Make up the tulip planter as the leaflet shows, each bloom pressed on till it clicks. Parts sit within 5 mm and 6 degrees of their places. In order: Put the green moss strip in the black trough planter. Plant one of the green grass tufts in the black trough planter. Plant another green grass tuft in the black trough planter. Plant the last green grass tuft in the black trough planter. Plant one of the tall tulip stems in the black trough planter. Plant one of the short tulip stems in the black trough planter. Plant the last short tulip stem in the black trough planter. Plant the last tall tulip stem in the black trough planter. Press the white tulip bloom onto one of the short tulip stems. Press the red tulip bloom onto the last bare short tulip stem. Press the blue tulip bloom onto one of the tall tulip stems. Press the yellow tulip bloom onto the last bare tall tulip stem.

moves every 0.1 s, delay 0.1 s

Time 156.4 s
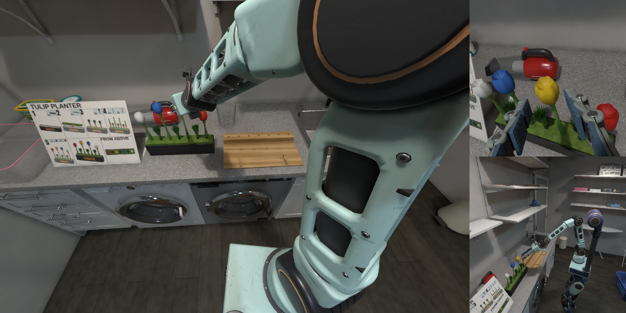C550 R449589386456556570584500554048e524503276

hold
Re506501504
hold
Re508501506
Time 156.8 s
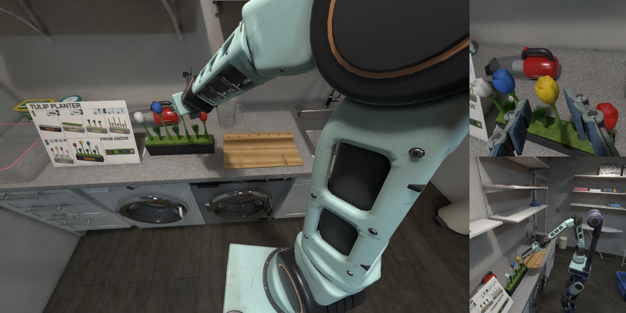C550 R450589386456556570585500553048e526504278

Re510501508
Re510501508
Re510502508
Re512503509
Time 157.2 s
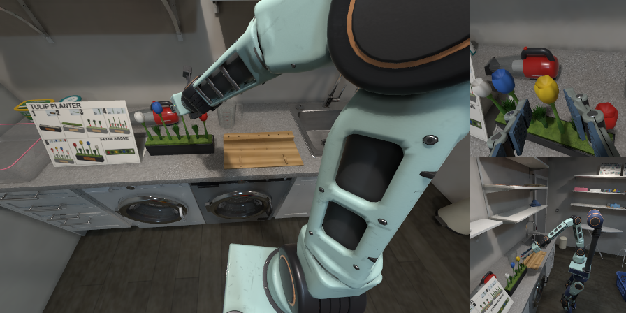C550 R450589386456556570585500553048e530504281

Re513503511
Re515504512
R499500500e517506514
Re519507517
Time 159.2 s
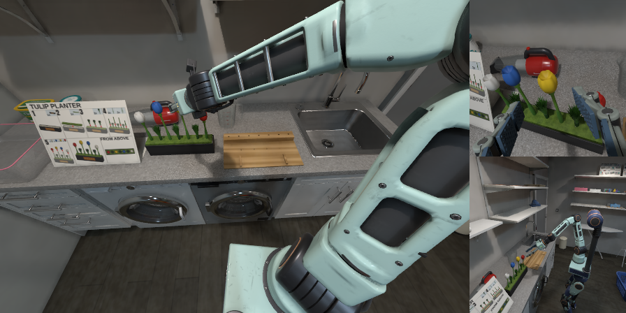C550 R455582377456556570585500553070e551506282

hold
hold
hold
hold
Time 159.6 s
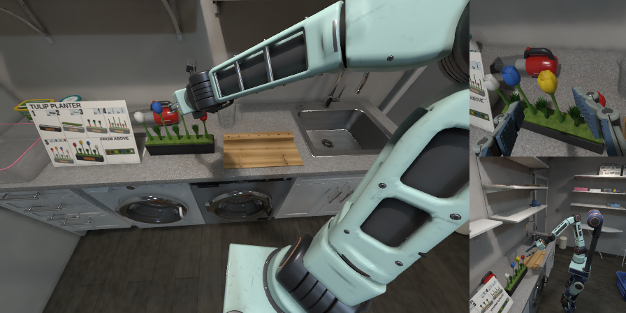C550 R455582377456556570585500553070e551506282

done
